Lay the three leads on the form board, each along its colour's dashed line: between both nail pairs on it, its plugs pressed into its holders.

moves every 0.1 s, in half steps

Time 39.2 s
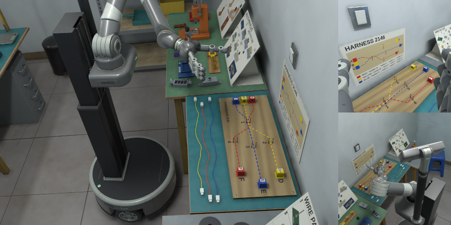C543 R522739581577515438436511424152t500408676i530590678m500590678r470590678e424665685

hold
Ri500503499r500503499
Ri500513494r500513494
Ri500520490r500520490
Ri500528482r500528482
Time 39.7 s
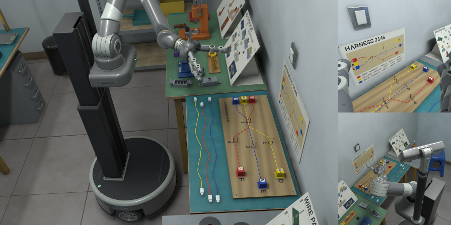C543 R522739581577515438436511424152t500408676i530605672m500590678r470605672e424665685

Ri500522485r500522485
Ri500515489r500515489
Ri500508494r500508494
hold
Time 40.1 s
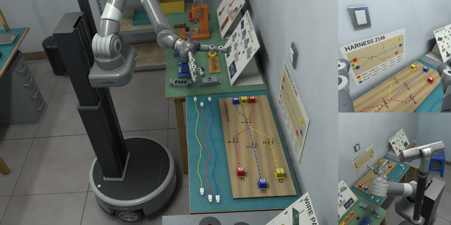C543 R522739581577515438436511424152t500407676i530624657m500590678r470624657e424665685

Rt500501500m500499500
R505500495t500509500m500491500
R514502488t500512500m500488500
R515504486t500511500m500489500
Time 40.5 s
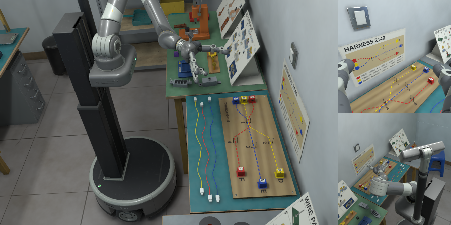C543 R524739579577515438436511424140t500417677i530623658m500580679r470623658e426665684

Rt500509499m500490499
Rt500508499m500489499
Rt500507500m500489500
Rt500507500m500488500
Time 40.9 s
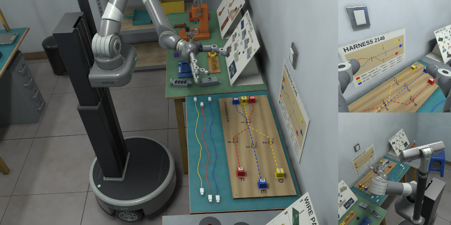C543 R524739579577515438436511424119t500425676i530623658m500567678r470623658e428665684

Rt500507500m500488500
Rt500507500m500488500
Rt500508500m500488500
Rt500508500m500488500 B500500497
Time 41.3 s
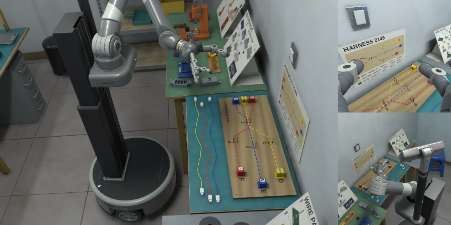C543 R524739579577515438436511424100t500432676i530623658m500555678r470623658e428665684

Rt500509500m500488500 B500500491
Rt500510500m500488500 B500500483
Rt500510500m500488500 B500500475
R500500498t500510500m500488500 B500500467
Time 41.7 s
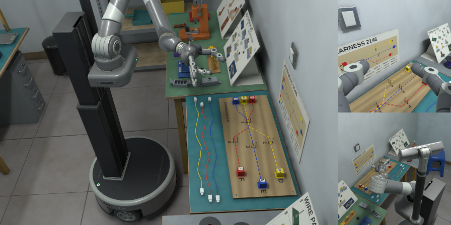C543 R521739570573515434432511428073t500443676i530623658m500539678r470623658e431665681

Rt500509500m500488500 B500500460
Rt500511500m500488500 B500500453
R498500498t500511500m500489500 B500500448
Rt500512500m500495500 B500500442
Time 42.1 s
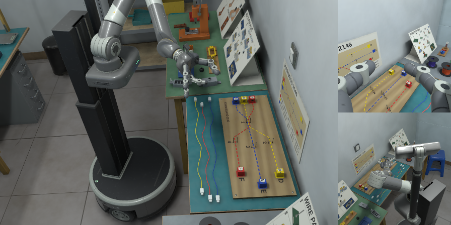C543 R513739549563515423422511438048t500455676i530623658m500526678r470623658e439665673

Rt500512500m500496500 B500500436
Rt500513500m500498500 B500500431
R500500498t500513499 B500500428
B500500425
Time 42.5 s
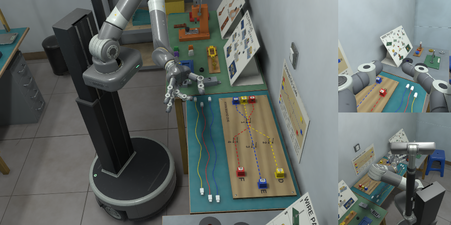C543 R495739522545515412411511457032t500468676i530623658m500523678r470623658e449665660

Rt500507497i500500499m500488496r500500499 B500500421
Rt500502500i500501499m500499500r500501499 B500500419
R498500500t500505499m500493498 B500500418
Rt500517495i500500499m500479491r500500499 B500500418
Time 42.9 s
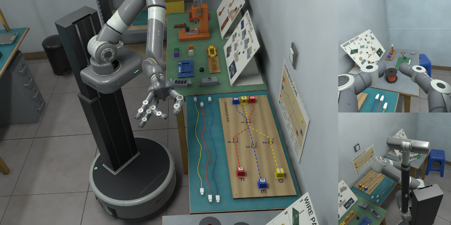C543 R468739497522515404403511480020t500473675i530622660m500517677r470622660e457665641

Rt500503501i500503497m500504501r500503497 B500500417
Ri500504496r500504496 B500500418
Ri500505496r500505496 B500500420
Ri500505496r500505496 B500500423
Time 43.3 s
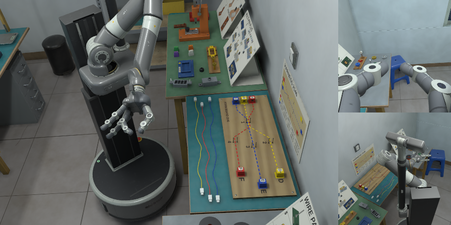C543 R435739479497515401401511504021t500477676i530622660m500521678r470622660e461665621

Ri500505496r500505496 B500500425
Ri500502498r500502498 B500500429
B500500434
B500500439
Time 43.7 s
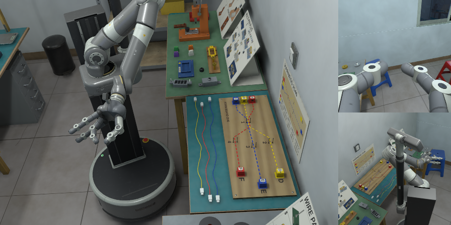C543 R404739470477515404404511525023t500476676i530624657m500522678r470624657e459665603

R502500500 B500500444
B500500450
B500500457
B500500464
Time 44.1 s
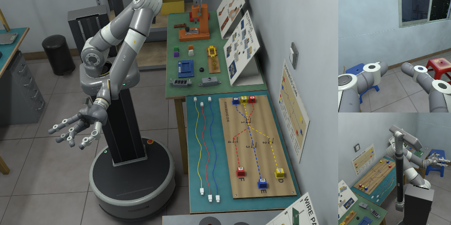C543 R383739468463515408409511539023t500476676i530625657m500522678r470625657e456665591

B500500471
R502500500 B500500478
B500500486
R502498500 B500500493
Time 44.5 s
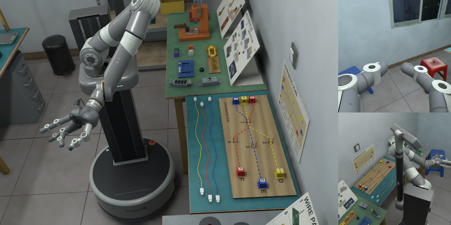C543 R374739468458515411411511544023t500476676i530625657m500522678r470625657e454665586

B505500499
B514500500
B526500500
B538500500
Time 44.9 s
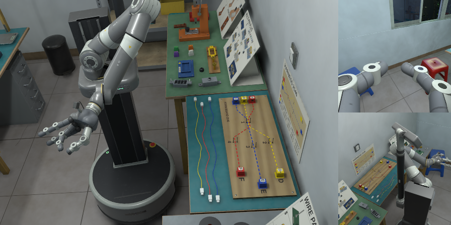C543 R375739460457515411411511544023t500476676i530625657m500522678r470625657e455665580

B548500500
B555500499
R500502498 B560500499
B563500499
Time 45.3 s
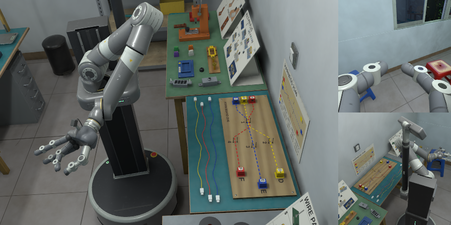C543 R378739435457515411411511545023t500476676i530625657m500522678r470625657e458665556

B564500499
B563500499
B559500499
B552500499
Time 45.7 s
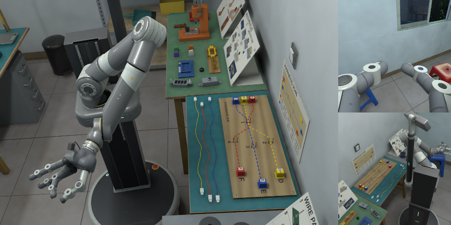C543 R381740408457515411411511545023t500476676i530625657m500522678r470625657e461665529

B544500499
B534500500
B523500500
B511500500
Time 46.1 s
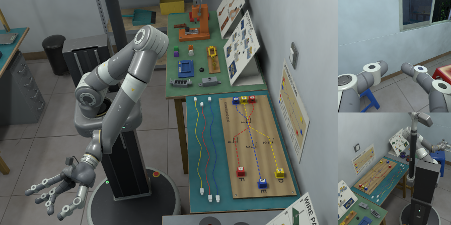C543 R383740395457515411411511545023t500476676i530625657m500522678r470625657e463665513

B503500502
B500500509
B501500518
B502500526
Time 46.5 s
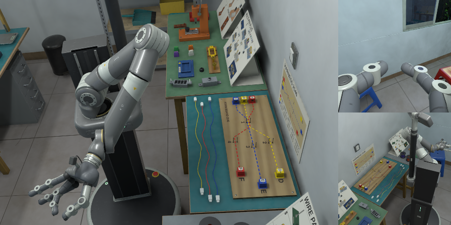C543 R388739395460515410410511542023t500476676i530625657m500522678r470625657e464665514

R502500500 B502500533
B502500541
B503500548
B504500554
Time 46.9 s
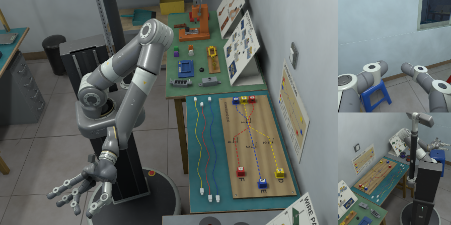C543 R408739395472515405405511530023t500476676i530625657m500522678r470625657e468665523

B504500560
R502500500 B505500566
B505500570
B505500574
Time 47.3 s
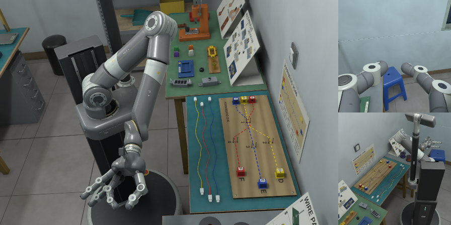C543 R440739400492515402401511510023t500476676i530625657m500522678r470625657e471665537

B505500577
B506500580
B506500581
B506500582
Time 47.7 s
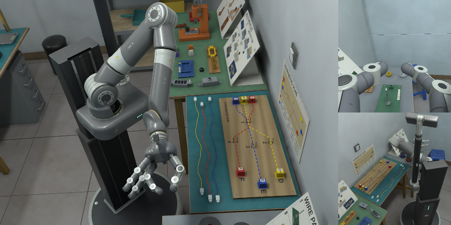C543 R474739415516515403402511485023t500476676i530625657m500522678r470625657e472665555

B505501582
B505501582
B506501580
B506501577
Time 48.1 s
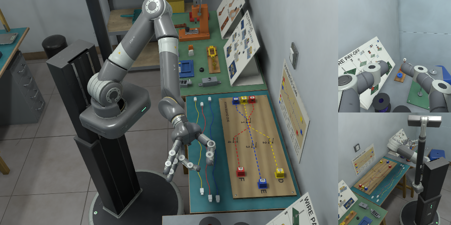C543 R504739437540515410408511462023t500476676i530625657m500522678r470625657e467665573

B505500573
B505500569
B505500565
B504500560
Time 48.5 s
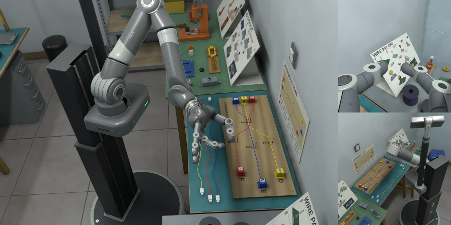C543 R525739462558515420418511444023t500476676i530625657m500522678r470625657e460665587

B503500553
B503500546
R498500498 B503500540
B502500533
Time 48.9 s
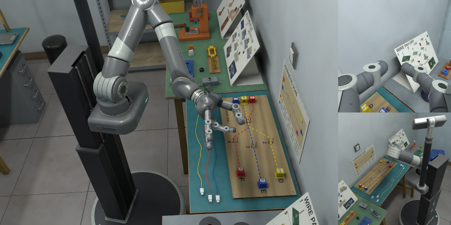C543 R535739479568515428427511433023t500476676i530625657m500522678r470625657e454665596

B502500524
B501500516
R501500496 B501500508
hold
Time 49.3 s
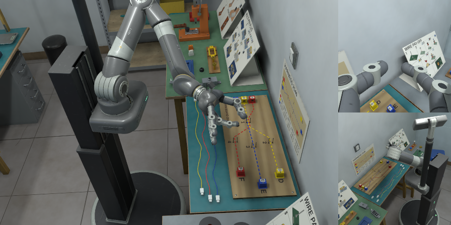C543 R538739485571515431430511430023t500476676i530625657m500522678r470625657e451665598

hold
hold
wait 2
R500502500
R498506500502502500500
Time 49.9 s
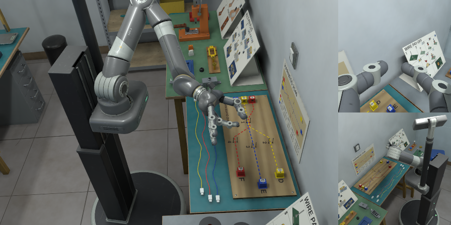C543 R537740485571515431429512430023t500476676i530625657m500522678r470625657e451665598

R496512501506504501500
R493518503508506501500
R491524504510508502500
R491532506511508504500
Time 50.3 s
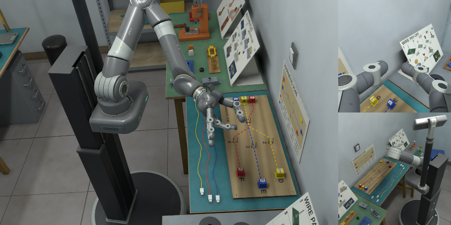C543 R536744485567521429426515434023t500476676i530625657m500522678r470625657e451665598

R488540510515510505500
R485548514520512504500
R484554520521512506500
R481560527523514506500e494492497
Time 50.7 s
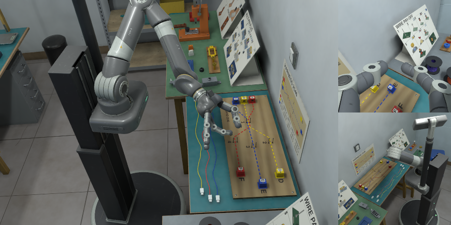C543 R532756489560533427420521444023t500476676i530625657m500522678r470625657e450665598

R481564535527514507500e493490495
R480570543531512508500e492492497
R478576553533512508500e492492497
R478578563535512510500
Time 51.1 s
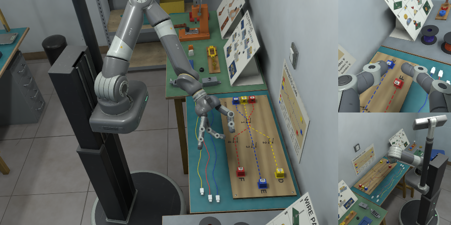C543 R527772500550553432414528458023t500476676i530625657m500522678r470625657e449663598

R481578574539510511500
R481576584541510509500
R479574594541508509500
R482570602541506507500
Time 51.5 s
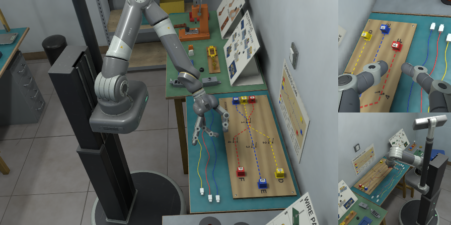C543 R523788516543572445410532472023t500476676i530625657m500522678r470625657e446663599

R482566611543506508500e497482483
R484558613545504508500e496488491
R485548619543502508500e495490493
R488542632546502506500e494488491
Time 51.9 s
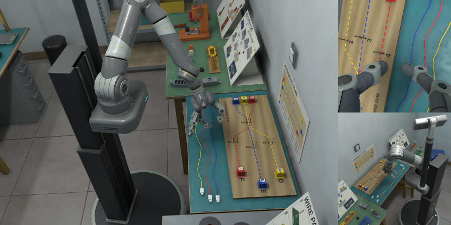C543 R519802546537589472407534487023t500476676i530625657m500522678r470625657e445661597

R490532624542502505500e495492493
R492522614540500503500e495492493
R491514608538498503500e497492493
R492508602534498502500e497494495
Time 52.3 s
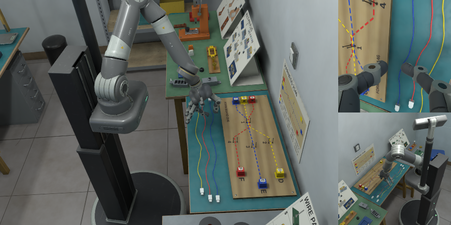C543 R516807572534594498406534498023t500476676i530625657m500522678r470625657e444659597

R494502592532498502500e497496495
R495500582528498501500
R498496569524500500500
R498494557520500500500
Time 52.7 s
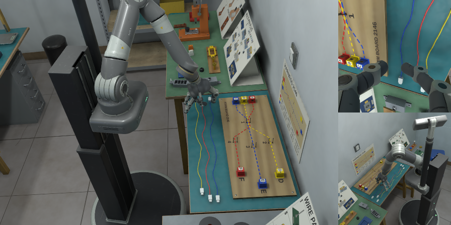C543 R515806590534593516406534504023t500476676i530625657m500522678r470625657e443658596

R496494544516498499500
R496496532512498500500
R499498518
hold
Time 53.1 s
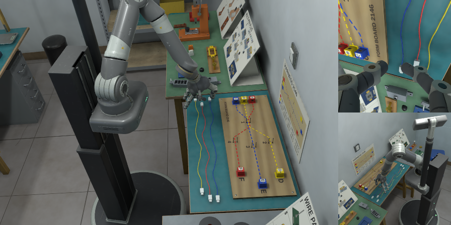C543 R515806596534591523406533506023t500476676i530625657m500522678r470625657e443658595

hold
R494508511497500508500
R490518523492498513500e511502498
R491522529489498516500e506510509
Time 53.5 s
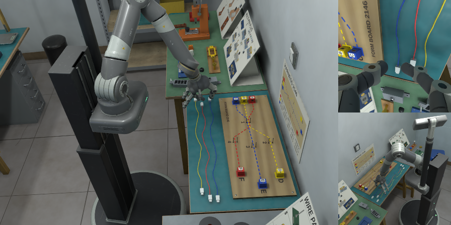C543 R513808599528594520404527504023t500476676i530625657m500522678r470625657e444658595

R486524530487498518500e500520522
R486524530487500518500e494530535
R485528536486500520500e482548556
R483532540484498523500e475566571
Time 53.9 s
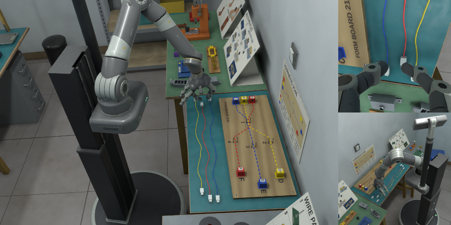C543 R509814606513599510401513501023t500476676i530625657m500522678r470625657e442665603

R483536538482498523500e482570564
R486542530487500518500e498562546
R493544517492500513500e509550530
R497540508
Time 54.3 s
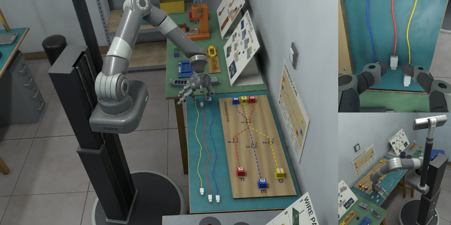C543 R507822611501600500400501499023t500476676i530625657m500522678r470625657e441679614

R498530502
hold
hold
hold
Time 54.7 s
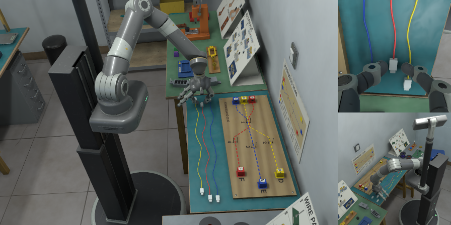C543 R506826612501600500400501499023t500476676i530625657m500522678r470625657e442681614

hold
R502502500
R502506500500502500500
R500510502
R500510502
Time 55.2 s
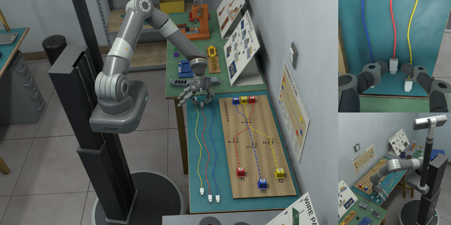C543 R506828612501600500400501500023t500476676i530625657m500522678r470625657e443682615

R502510502
R502510500
R500510500
R500510500
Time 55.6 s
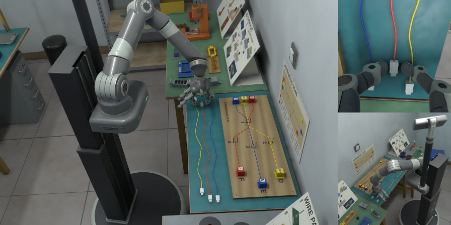C543 R507830612501600500400501500023t500476676i530625657m500522678r470625657e444684615

R500510500
R500510500
R500500500
R498500500
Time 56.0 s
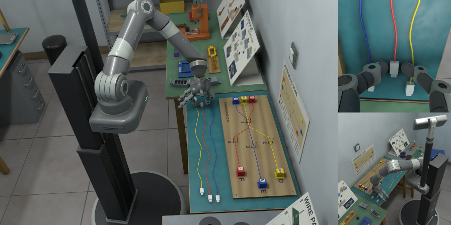C543 R507831612501600500400501500023t500476676i530625657m500522678r470625657e444685616

Rt500499500
R498500500
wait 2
Rt500503500m500497500
R500502500t500505500m500496500
